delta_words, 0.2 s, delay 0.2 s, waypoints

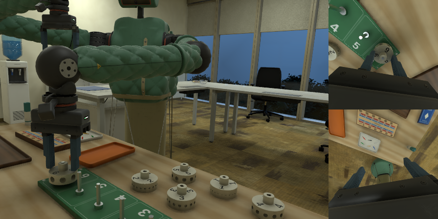R -387 -28 996, 0 100 0, -99 0 15, 110. L -215 229 544, 0 100 0, -99 0 14, 47. Camera 286, 1 18 98, 100 -4 0

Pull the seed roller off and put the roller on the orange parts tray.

R left 1 tipaway 0 L left 1 tipaway 0 close 37
